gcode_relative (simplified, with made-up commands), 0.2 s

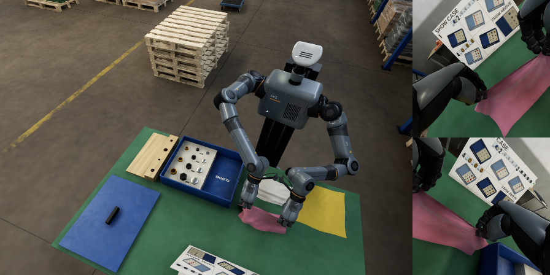R 625 46 953, 0 -1 -100, 100 7 0, 0, tips 17 43 124, 25 58 124, 6 53 126, -13 49 121. L 613 213 953, 0 0 -100, -100 -7 0, 0, tips 17 -41 124, 25 -58 124, 6 -53 126, -13 -50 121. Base. Camera 1148 80 1985, -58 -31 -76, -51 86 3

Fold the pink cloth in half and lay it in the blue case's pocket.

T1 G91 G1 X0.0 Y0.0 Z0.0 A0.0 B0.0 C0.0 S0.4
